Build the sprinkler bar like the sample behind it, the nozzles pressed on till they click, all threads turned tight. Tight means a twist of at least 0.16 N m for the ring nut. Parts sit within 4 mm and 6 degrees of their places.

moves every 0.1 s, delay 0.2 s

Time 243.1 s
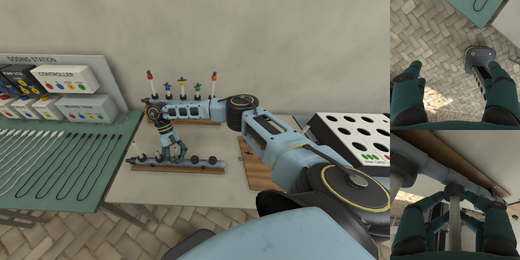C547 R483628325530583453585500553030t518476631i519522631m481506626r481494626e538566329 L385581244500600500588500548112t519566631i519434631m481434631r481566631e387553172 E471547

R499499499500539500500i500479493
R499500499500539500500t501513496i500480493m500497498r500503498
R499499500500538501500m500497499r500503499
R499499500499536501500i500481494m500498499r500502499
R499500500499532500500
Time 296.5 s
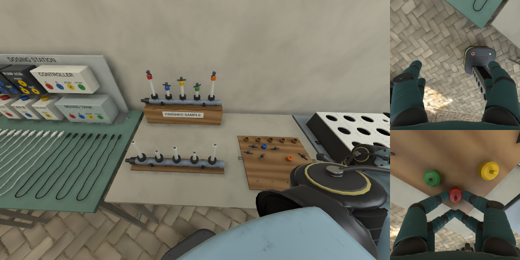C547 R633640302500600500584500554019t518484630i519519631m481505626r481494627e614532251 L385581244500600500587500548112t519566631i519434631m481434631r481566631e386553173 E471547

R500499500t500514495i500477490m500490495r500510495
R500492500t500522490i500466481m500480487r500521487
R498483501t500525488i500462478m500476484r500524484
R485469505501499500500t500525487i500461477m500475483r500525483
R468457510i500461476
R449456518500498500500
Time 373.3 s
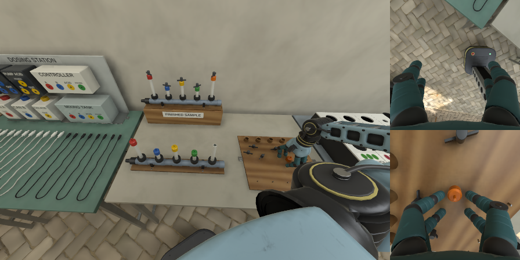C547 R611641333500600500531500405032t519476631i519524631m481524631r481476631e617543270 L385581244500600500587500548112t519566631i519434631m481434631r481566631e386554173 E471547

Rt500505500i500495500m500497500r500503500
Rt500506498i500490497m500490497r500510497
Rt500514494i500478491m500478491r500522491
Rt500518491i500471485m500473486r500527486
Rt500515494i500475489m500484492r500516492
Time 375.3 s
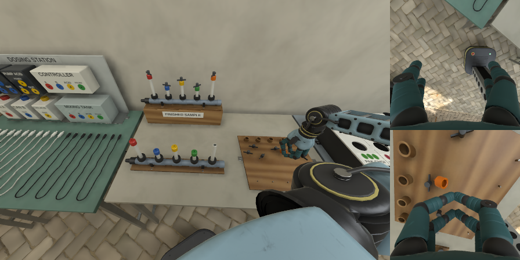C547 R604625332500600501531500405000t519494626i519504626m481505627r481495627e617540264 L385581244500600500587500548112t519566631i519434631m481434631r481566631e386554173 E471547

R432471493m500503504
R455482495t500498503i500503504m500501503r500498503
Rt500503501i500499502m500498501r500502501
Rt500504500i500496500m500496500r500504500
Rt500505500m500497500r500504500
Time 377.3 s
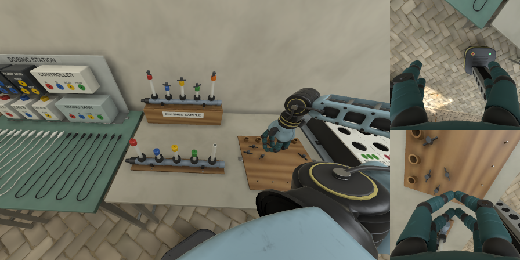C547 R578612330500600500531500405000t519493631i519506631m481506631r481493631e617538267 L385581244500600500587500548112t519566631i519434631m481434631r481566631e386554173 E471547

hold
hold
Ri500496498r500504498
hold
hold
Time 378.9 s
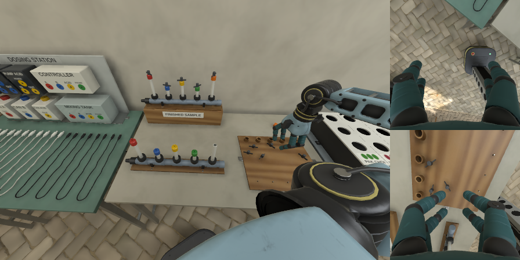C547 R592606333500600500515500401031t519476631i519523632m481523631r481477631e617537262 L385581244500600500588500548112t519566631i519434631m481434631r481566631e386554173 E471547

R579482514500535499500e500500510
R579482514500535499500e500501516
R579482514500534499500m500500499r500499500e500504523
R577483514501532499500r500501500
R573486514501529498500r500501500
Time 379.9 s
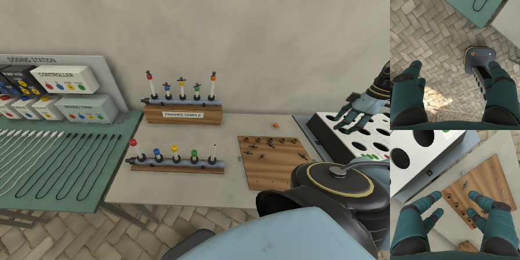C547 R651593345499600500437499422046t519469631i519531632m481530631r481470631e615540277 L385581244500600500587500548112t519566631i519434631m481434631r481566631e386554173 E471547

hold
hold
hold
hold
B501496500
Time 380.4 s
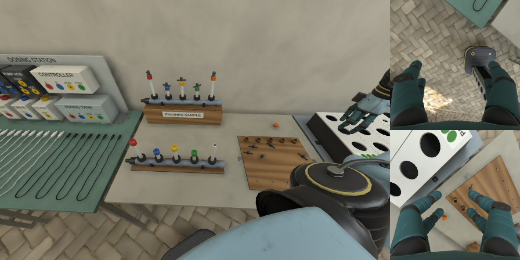C547 R656595346499600500433500426046t519469631i519531632m481530631r481470631e615541281 L385581244500600500587500548112t519566631i519434631m481434631r481566631e386554173 E471547

B503485500
B506472500
B507466500
B506470500
R501501501 B503483500
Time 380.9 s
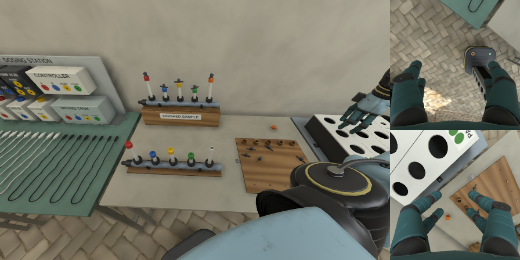C547 R657593346500600500433501426046t519469631i519531632m481530631r481470631e617542283 L386581244501600500587499548112t519566631i519434631m481434631r481566631e388554175 E471547

hold
hold
hold
hold
hold
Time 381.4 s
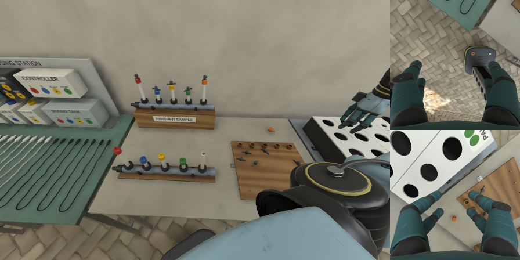C547 R656593345500600500433500426046t519469631i519531632m481530631r481470631e616541281 L385581244500600500587500549112t519566631i519434631m481434631r481566631e387554173 E471547

hold
hold
hold
hold
hold
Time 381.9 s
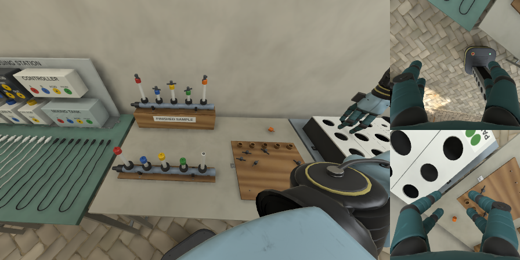C547 R656595346500600500433500426046t519469631i519531632m481530631r481470631e614541281 L385581244500600500588500548112t519566631i519434631m481434631r481566631e385554173 E471547

hold
R497497503501500501500
R491495507502501502500
R479503518506502506500
R468516528510503510500
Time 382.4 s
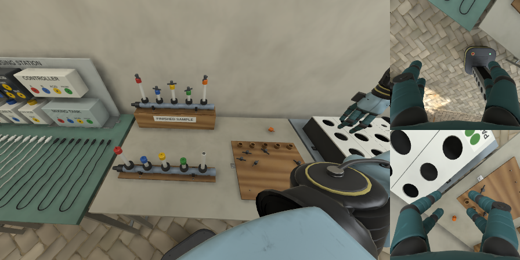C547 R656594346500600500433500426046t519469631i519531632m481530631r481470631e615541281 L385581244500600500587500548112t519566631i519434631m481434631r481566631e386554173 E471547

R461526535513504514500
R459531537516504516500t500504500i500496500m500496500r500504500
R460532536517505517500t500508499i500489498m500488498r500511498
R460532535518505518500t500504500i500496500m500497500r500503500
R461532534518506518500
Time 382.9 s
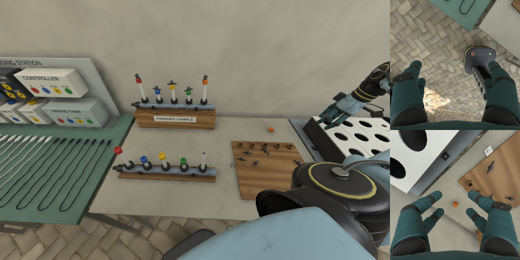C547 R644601357487598513430500428045t519470631i519530632m481530631r481470631e615544283 L385581244500600500588500548112t519566631i519434631m481434631r481566631e386554173 E471547

R461533534519506517500
R462535534519506517500t500499500m500502500
R462537534519505516500i500501500
R464540532517505515500
R469542528515505512500
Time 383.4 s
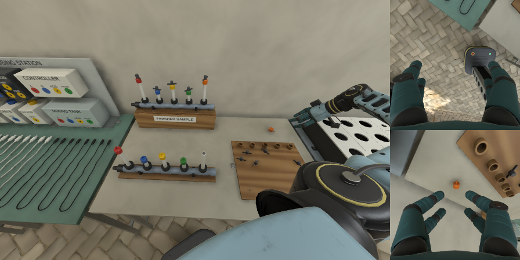C547 R627615373465585540425500434036t519474631i519526631m481526631r481474631e615550283 L385581244500600500587500548112t519566631i519434631m481434631r481566631e386554173 E471547

R479538520511504508500
R488530511507503505500
R495519504504501502500
hold
hold
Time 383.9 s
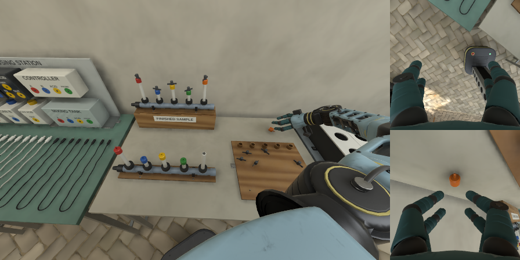C547 R617629382456572554422499437037t519473631i519527631m481527631r481474631e613556290 L385581244500600500587500548112t519566631i519434631m481434631r481566631e386554173 E471547

hold
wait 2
R498502501
R497506503
R495511505
R494515506
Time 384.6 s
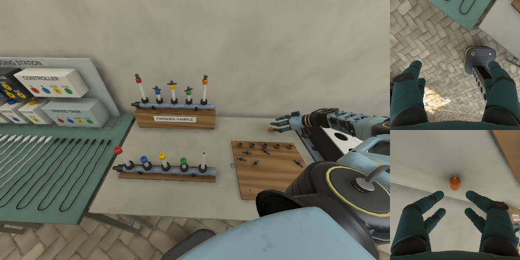C547 R616632383456571555422500437037t519473631i519527631m481527631r481474631e612557291 L385581244500600500587500548112t519566631i519434631m481434631r481566631e386554173 E471547

R493517507
R493517507
R494514506
R496511504
R498506502
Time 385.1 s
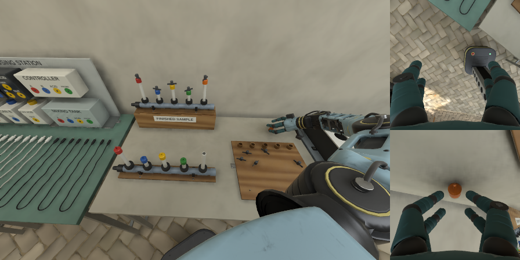C547 R614637386456571555422500437037t519473631i519527631m481527631r481474631e609558297 L385581244500600500588500548112t519566631i519434631m481434631r481566631e386554173 E471547

hold
hold
Rt500505500i500494500m500495500r500505500
hold
Rt500505500i500494500m500495500r500505500
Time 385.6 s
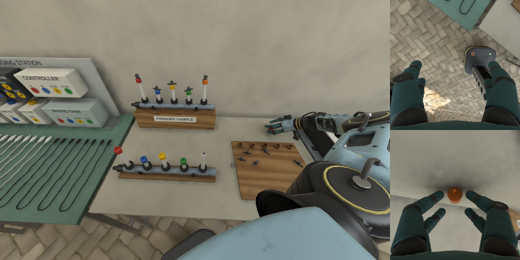C547 R613640387456571555422500437037t519473631i519526631m481527631r481474631e607559301 L385581244500600500587500548112t519566631i519434631m481434631r481566631e386554173 E471547

Rt500505500i500494500m500495500r500505500
Rt500505500m500495500r500505500
Rt500503499i500494499m500495499r500505499
Rt500511496i500482493m500483494r500517494
Rt500518492i500471485m500474487r500526487
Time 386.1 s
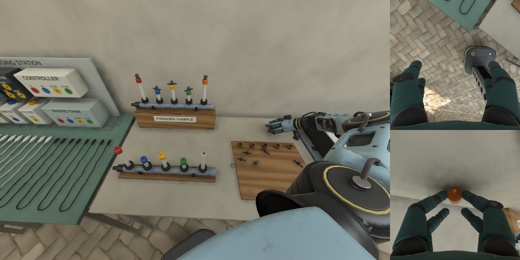C547 R613640387456571555422500437023t519481631i519519632m481519631r481481631e607559301 L385581244500600500587500548112t519566631i519434631m481434631r481566631e386554173 E471547

Ri500474486m500479489r500521489
Rt500514495i500478490m500492496r500508496
Rt500512496i500482492m500495498r500505498
Rt500510496i500483493m500497498r500503498
Ri500484494m500498499r500503499
Rt500509497i500485494m500498499r500502499
Rt500510497i500484494m500497499r500503499
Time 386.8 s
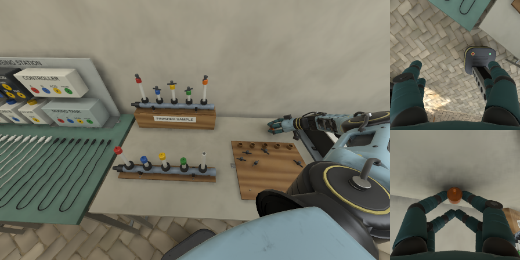C547 R613640387456571555422500437019t519482630i519517631m481506627r481494627e607559301 L385581244500600500587500548112t519566631i519434631m481434631r481566631e386554173 E471547

Rt500511496i500483493m500496498r500504498
hold
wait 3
R500492499
R497485497500499500500
R481474492496494498500
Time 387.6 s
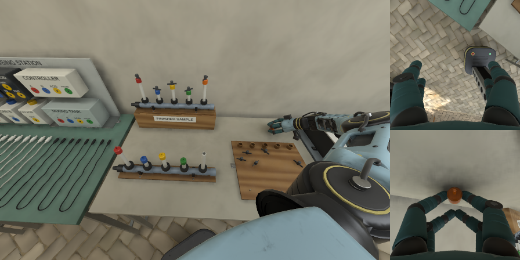C547 R613640387456571555422500437019t519482630i519517631m481507627r481494627e607559301 L385581244500600500587500548112t519566631i519434631m481434631r481566631e386554173 E471547

R463466488493489494500
R445461487490483489500
R434461488488479485500
R426464489487476482500
R423467490487474480500
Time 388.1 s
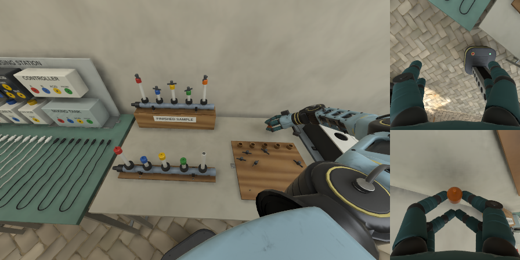C547 R603632384454576546428499430019t519482630i519517631m481507627r481494627e612556292 L385581244500600500587500548112t519566631i519434631m481434631r481566631e386554173 E471547

R422470489487473478500
R424471487488472476500
R426472484490471475500
R429473480491471474500
R433473476493471474500
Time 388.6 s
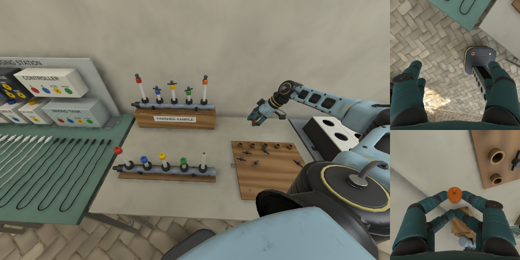C547 R574620379466593516456500410019t519482630i519517631m481507627r481494627e609554297 L385581244500600500587500548112t519566631i519434631m481434631r481566631e386554173 E471547

R437474471495471474500
R441474465497471473500
R445475460499470473500e468496532
R448475454502470473500e467493530
R451475448503470473500e465492528
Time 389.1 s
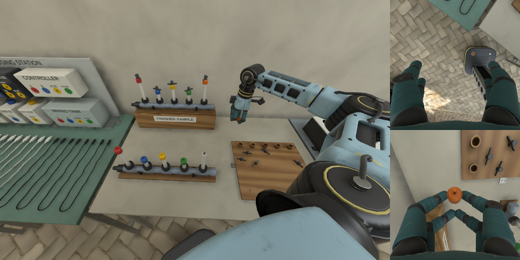C547 R551610371495600501490501400019t519482630i519517631m481507627r481494627e599555311 L385581244500600500587500548112t519566631i519434631m481434631r481566631e386554173 E471547

R454475441505471474500e461492526
R456474436507471474500e457484526
R458474431509471475500e450471525
R459475428510471476500e438454522
R460477426511473478500e426445517
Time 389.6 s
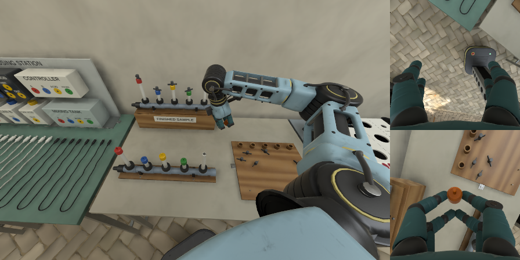C547 R530600350531594513534502406019t519482630i519517631m481507627r481494627e586552321 L385581244500600500588500548112t519566631i519434631m481434631r481566631e386554173 E471547

R461483427512475479500e413442509
R464496433512478482500e406447499
R468510444510482485500e406454487
R478520462507488490500e426466483
R488523478e449478484
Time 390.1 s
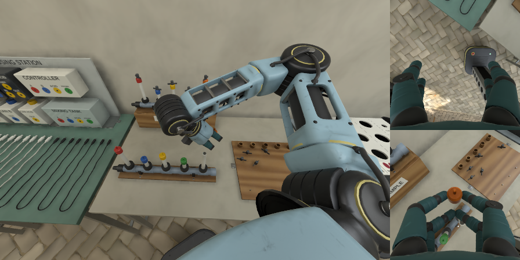C547 R514591326546580540564502423019t519482630i519517631m481507627r481494627e557532328 L385581244500600500587500548112t519566631i519434631m481434631r481566631e386554173 E471547

R496518490e473488490
hold
hold
hold
hold
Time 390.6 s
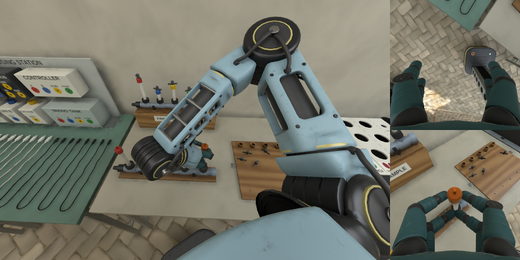C547 R507598314548570553574500432019t519482630i519517631m481507627r481494627e537523323 L385581244500600500587500548112t519566631i519434631m481434631r481566631e387554173 E471547

hold
hold
R503500500
R503501500
hold
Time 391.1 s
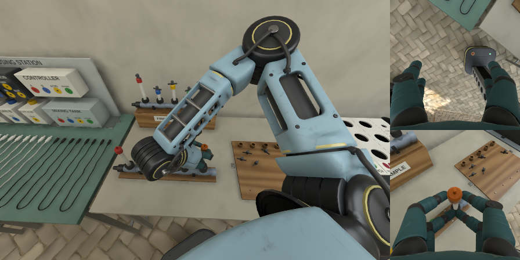C547 R507598314548571552574500432019t519482630i519517631m481507627r481494627e536523323 L385581244500600500587500548112t519566631i519434631m481434631r481566631e387554173 E471547

hold
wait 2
R502502500i500482492m500495498r500505498
R502504499500500499500e496498498
R502506499e494498497
R502507499e493496496
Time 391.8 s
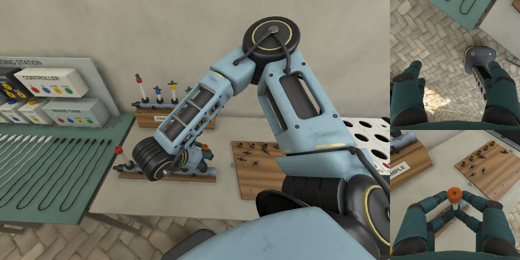C547 R507599314548571552574500432019t519482630i519517631m481507627r481494627e537523323 L385581244500600500587500548112t519566631i519434631m481434631r481566631e387554173 E471547

R502507500e494495496
R502507500e495496497
R501507500
R501507499
R501507499t500510497i500483493m500496498r500504498
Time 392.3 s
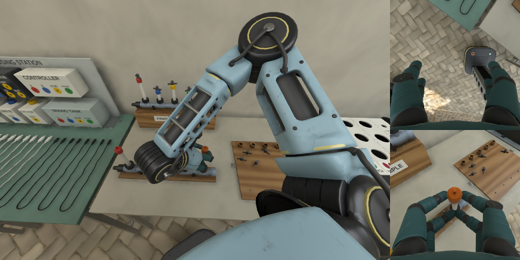C547 R507601314549570552574499432019t519482630i519517631m481507627r481494627e534522322 L385581244500600500588500548112t519566631i519434631m481434631r481566631e387554173 E471547

R502507499
R502506500
R502506500
R501507500
R501507500
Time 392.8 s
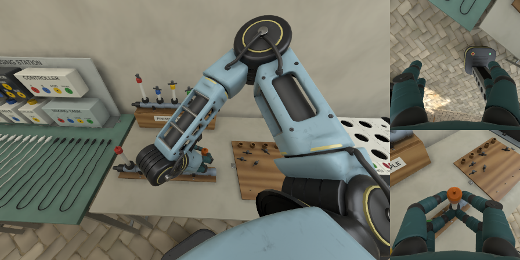C547 R507604314549570552574499432019t519482630i519517631m481507627r481494627e533523322 L385581244500600500587500548112t519566631i519434631m481434631r481566631e387554173 E471547

R501508500i500484494m500497499r500503499
R501507500
R501500500
hold
hold
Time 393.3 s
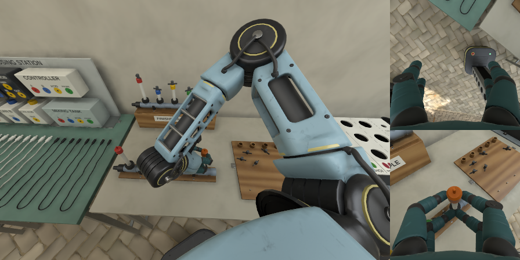C547 R507606314549570553574499432019t519482630i519517630m481507627r481494627e531524322 L385581244500600500587500548112t519566631i519434631m481434631r481566631e387554173 E471547

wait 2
R502500499
Rt500508497i500487495r500502498
Rt500504499i500494498m500499499r500501499
Rt500499500i500501500m500501500r500499500
Rt500497500i500503500m500503500r500497500
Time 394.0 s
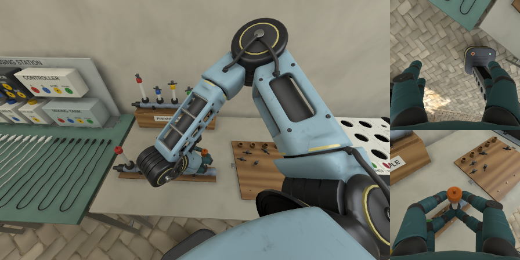C547 R507605314549570552574499432019t519482630i519517630m481507627r481494627e532524322 L385581244500600500587500548112t519566631i519434631m481434631r481566631e387554173 E471547

Rt500495500i500504500m500505501r500495501
Rt500493500i500507500m500512502r500487502
Rt500496500m500513503r500486503
Rm500512503r500488503
hold
Rm500505501r500496501
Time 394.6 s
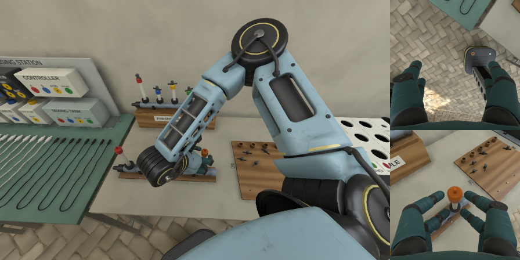C547 R507606314549570552574499432034t519474631i519524631m481517629r481483629e532524322 L385581244500600500587500548112t519566631i519434631m481434631r481566631e387554173 E471547

hold
hold
R502493499r500499500
R502486500
R502478500498503503500
R501473500495505506500
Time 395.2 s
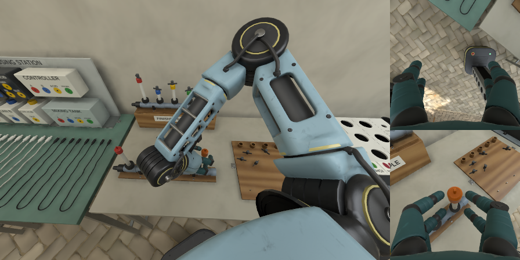C547 R507605314549570552574499432035t519474631i519526631m481525631r481475631e532524322 L385581244500600500587500548112t519566631i519434631m481434631r481566631e387554173 E471547

R501476501490510510500
R502481502487513514500t500504500i500496500m500496500r500504500
R502487502485516518500
R502489502485517520500t500504500i500496500m500496500r500504500
R502490502485517521500t500504500i500496500m500496500r500503500
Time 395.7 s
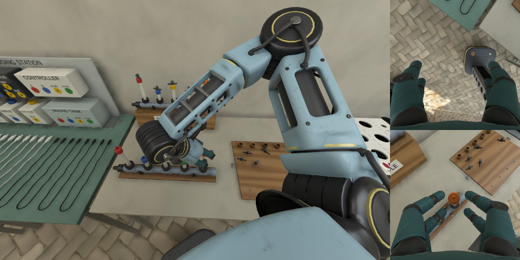C547 R507596314545581539566500425032t519476631i519524631m481524631r481477631e543520323 L385581244500600500587500548112t519566631i519434631m481434631r481566631e387554173 E471547

R502491502486517522500t500505499i500491498m500491498r500509498
R501491502487517523500t500502500i500498500m500498500r500502500
R501492503488517523500t500507498i500488496m500488496r500512496
R500494503490516522500t500499501i500502501m500503501r500498501
R499497503492514520500
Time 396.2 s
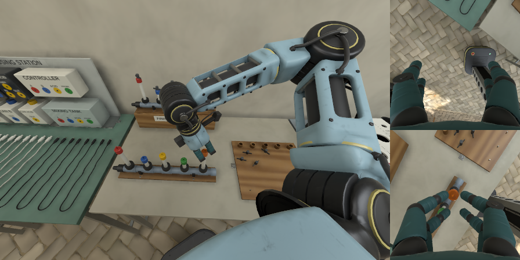C547 R507593314524596513547500412019t519482630i519517630m481517630r481483630e565525323 L385581244500600500587500548112t519566631i519434631m481434631r481566631e387554173 E471547

R498499503494511516500m500506502r500494502
R498500503496508512500
R499500502497505507500
hold
hold
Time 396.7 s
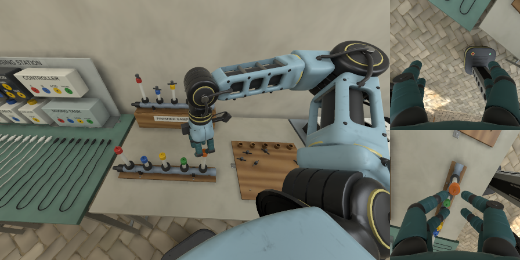C547 R505592315502600501531500405021t519481631i519518631m481519631r481482631e580532321 L385581244500600500587500548112t519566631i519434631m481434631r481566631e386554173 E471547

R501500499
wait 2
R501502499
R501504499
R501507499
R501509499e499498500
R501508499e499498500
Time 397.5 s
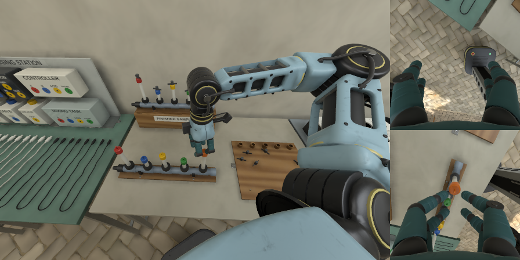C547 R505593316500600500530500405022t519481631i519519631m481519631r481481631e581533320 L385581244500600500587500548112t519566631i519434631m481434631r481566631e386554173 E471547

R501506499e499499500
R501504499
hold
hold
Rt500505500i500496500m500496500r500504500
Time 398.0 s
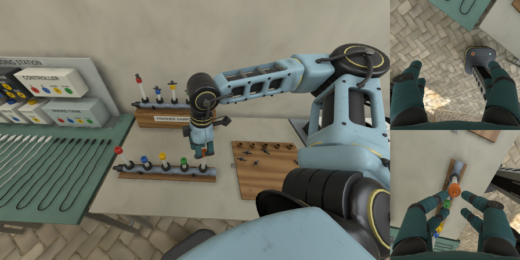C547 R505595315500600500530500405022t519481631i519519631m481519631r481481631e581533320 L385581244500600500587500548112t519566631i519434631m481434631r481566631e386554173 E471547

hold
Rt499505500i500496500m500496500r500504500
Rt499505500i500496500m500496500r500504500
Rt500504500i500496500m500496500r500504500
Ri500496500m500496500r500504500
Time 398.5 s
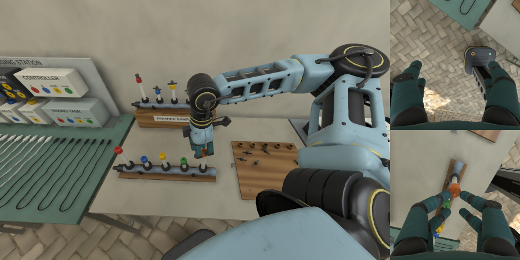C547 R505596315500600500530500405013t519486631i519515631m481515631r481485631e581533320 L385581244500600500587500548112t519566631i519434631m481434631r481566631e386554173 E471547

Rt500503499i500495499m500495499r500504499
Rt500501500i500498500m500498500r500502500
Rt500503499i500496499m500496499r500504499
Rt500500501i500500501m500500501r500500501
hold
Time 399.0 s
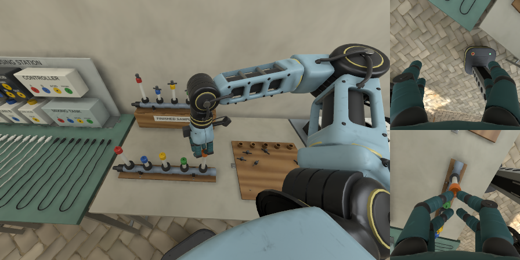C547 R505596315500600500530500405003t519491631i519510631m481509630r481491630e581533320 L385581244500600500587500548112t519566631i519434631m481434631r481566631e386554173 E471547

hold
Rt500499500m500501500
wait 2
R501502500
R501504500t500501500
R501505499
R501506499
R501508499t500500499i500500499
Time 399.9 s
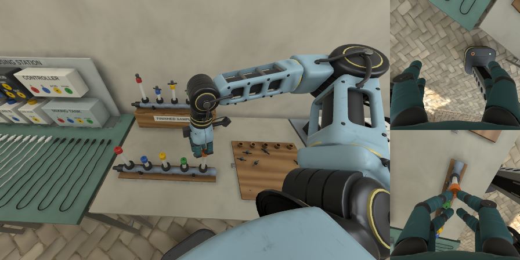C547 R505596316500600500530500405004t519490632i519510632m481510631r481490631e581533321 L385581244500600500587500548112t519566631i519434631m481434631r481566631e386554173 E471547

R501510500
R501511500
R502512500
R502509500500500501500i500498499m500496498r500505498
Rt500504499i500493498m500492497r500509497
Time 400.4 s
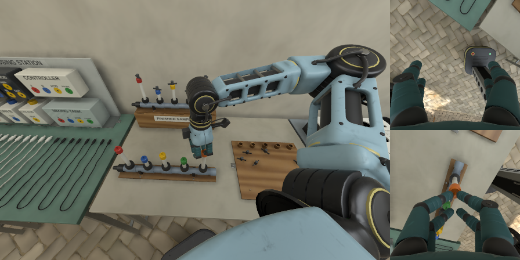C547 R505598316501600500530500405005t519489630i519511630m481510631r481490631e580533321 L385581244500600500587500548112t519566631i519434631m481434631r481566631e386554173 E471547

Rr500508497
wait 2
R502503500
R502499500
R502498500t500501500i500496499m500499499r500501499
R501498499t500496500i500503500m500506500r500494500
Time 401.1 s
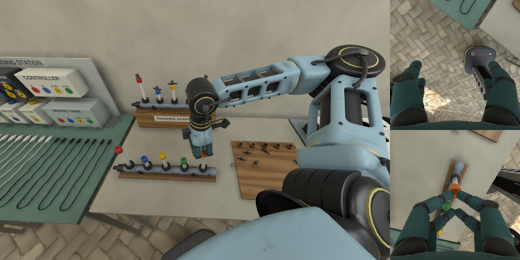C547 R505598316501600501530501405005t519490630i519511630m481507630r481494630e580533322 L385581244500600500587500548112t519566631i519434631m481434631r481566631e386554173 E471547

Rt500493501i500508501m500511501r500489501
Rt500493501r500489501
R501499499
hold
Rr500499500
